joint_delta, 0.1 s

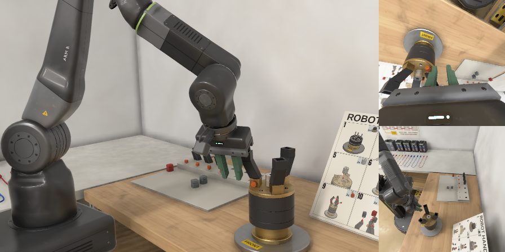R joints 55 30 97 33 50 -92, 341 -340 173, 42 13 -90, -27 96 1, 23. Torso joints 529. Base. Camera -394 -896 466, 72 67 -19, 67 -74 -4

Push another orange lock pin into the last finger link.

R478507519535558608500 B500500500
